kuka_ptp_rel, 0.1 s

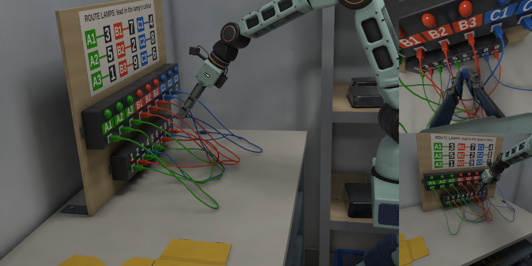R joints -17 16 -28 101 28 30 -30, 650 -40 183, 61 3 -79, 5 -100 0, 14. Torso joints 256. Base. Camera 145 1249 570, 32 -89 -32, -95 -31 -7

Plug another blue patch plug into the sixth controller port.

PTP_REL {A1 1.33, A2 1.50, A3 1.47, A4 0.30, A5 1.96, A6 -1.64, A7 -1.86}
GRIP(0.2)
